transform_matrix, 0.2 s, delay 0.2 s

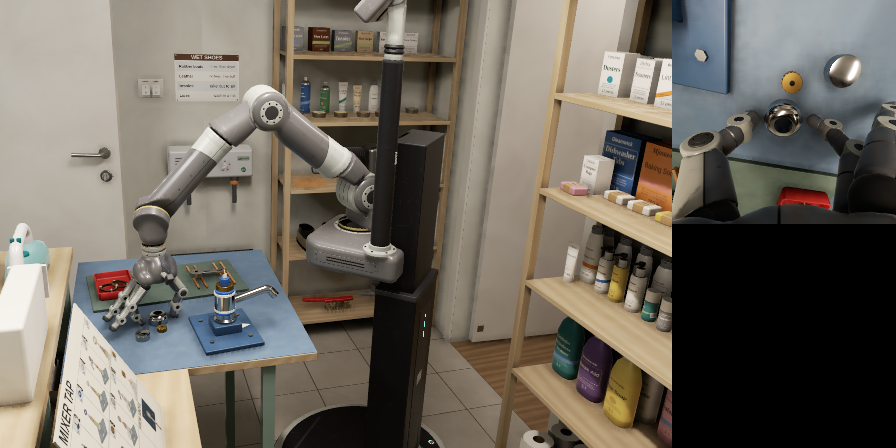R 455 434 23, 0 0 -100, 52 85 0, 64, tips 0 -45 176, 30 123 159, 0 42 178, -30 121 160. Base. Camera -563 1661 834, 37 -87 -33, -91 -40 5
matrix: -0.851 0.525 -0.002 0.455 0.525 0.851 -0.002 0.434 0.001 -0.003 -1.000 0.023; gripper: 0.064; thumb: 0.000 -0.045 0.176; index: 0.030 0.123 0.159; middle: 0.000 0.042 0.178; ring: -0.030 0.121 0.160
base: 0.000 0.000 0.000

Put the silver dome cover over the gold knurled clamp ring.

matrix: -0.851 0.525 -0.001 0.454 0.525 0.851 0.000 0.434 0.001 -0.001 -1.000 0.023; gripper: 0.054; thumb: 0.000 -0.040 0.176; index: 0.030 0.125 0.157; middle: 0.000 0.037 0.179; ring: -0.030 0.125 0.156
